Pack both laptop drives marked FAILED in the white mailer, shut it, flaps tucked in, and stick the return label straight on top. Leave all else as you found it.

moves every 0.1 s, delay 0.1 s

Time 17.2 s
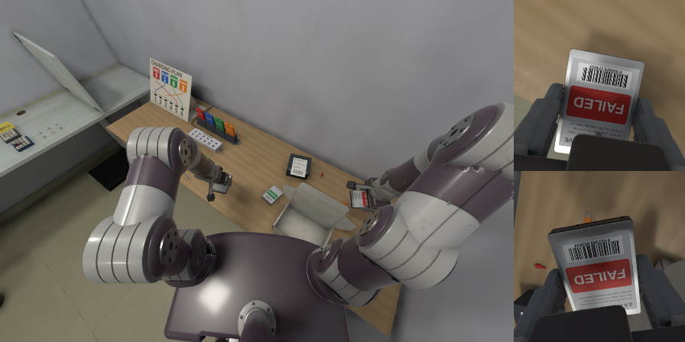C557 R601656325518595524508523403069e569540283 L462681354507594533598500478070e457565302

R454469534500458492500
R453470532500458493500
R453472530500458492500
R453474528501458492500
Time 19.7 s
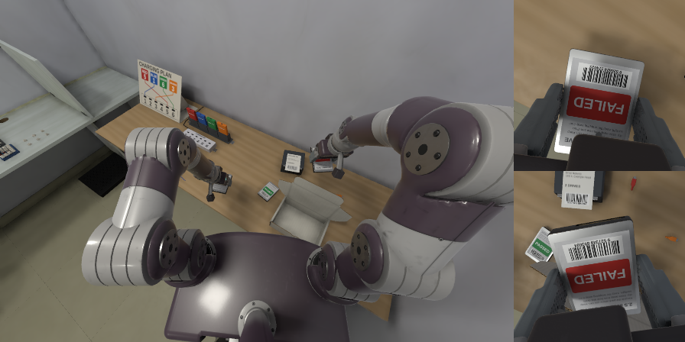C557 R561634349499594534600499505069e554535275 L462681352508594533598500478070e457564300

B460506432
B457506428
B457506426
B458506428
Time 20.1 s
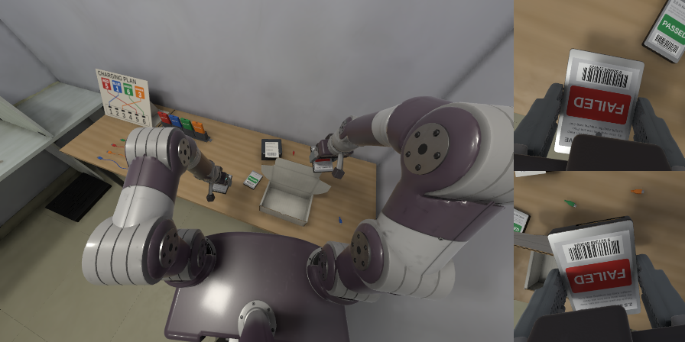C557 R561633350499594534600499506069e554535277 L462681353507594533598500478070e456565302

B461506433
B465505441
R499499500 B472504452
B480502465
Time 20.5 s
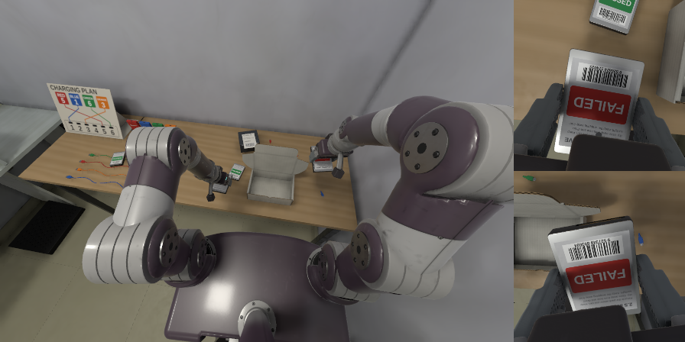C557 R561633351499594535600499506069e554535278 L462680354507594534598500478070e457565303

B489501480
hold
hold
hold
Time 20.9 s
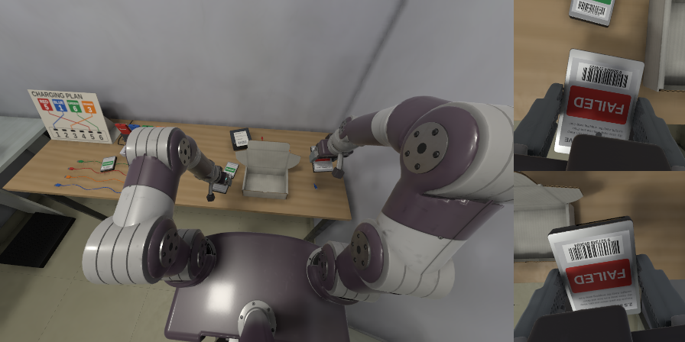C557 R561633350499594534600499505069e554535277 L462681353508594534598500478070e457565302

hold
hold
hold
hold
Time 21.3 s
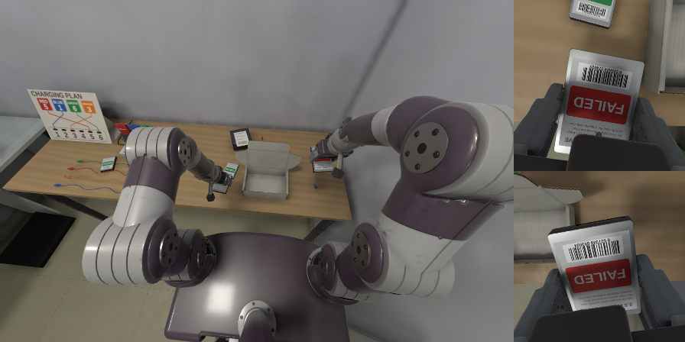C557 R561633350499594534600499505069e554535277 L462681353508594534598500478070e457565302

hold
L513498502500498500500
L528498504500497500500
L541499506500497500500
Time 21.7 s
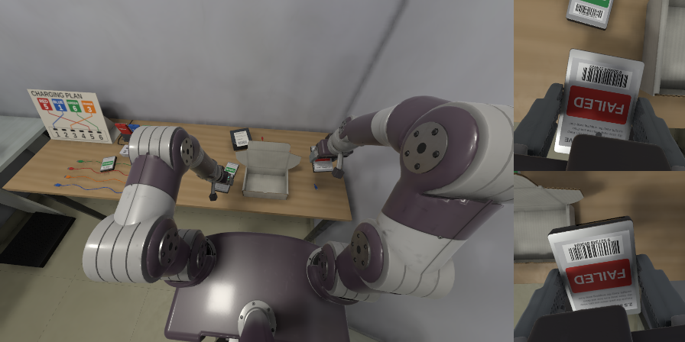C557 R561633350499594534600499505069e554535277 L468681354506594533598500481070e461564303

L548500508501497499500
L552502510501497499500
L553504512500497499500
L551509514500497499500
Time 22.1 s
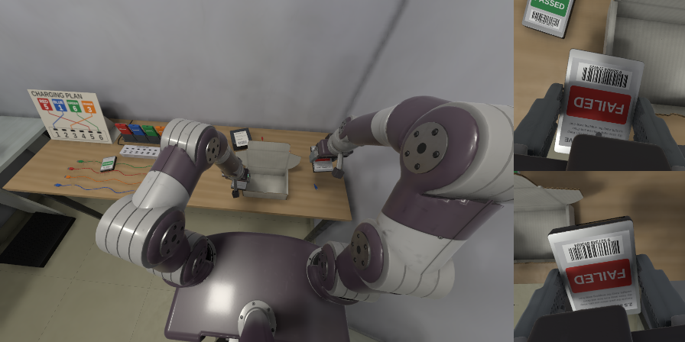C557 R561633350499594534600499505069e554535277 L489682359504594534599500486070e474566310

L546513516500497499500
L534517515501497499500
L521519513501497499500
L509512507
